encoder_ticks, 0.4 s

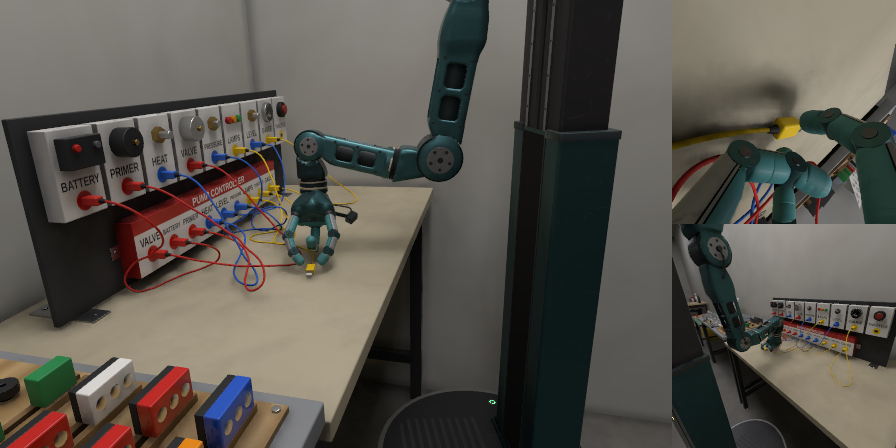R joints 7 1 103 5 -105 -92, 389 79 20, 4 71 -70, 4 70 71, 34, tips 0 27 114, 21 12 153, -21 12 152. Torso joints 708. Base. Camera 312 963 372, 3 -95 -30, -100 -1 -5
2122,2062,3221,2109,856,1003,34,0,27,114,21,12,153,-21,12,152,708,0,0,2048

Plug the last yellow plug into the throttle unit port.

2121,2061,3193,2107,887,997,33,0,27,113,21,12,153,-21,12,152,708,0,0,2048
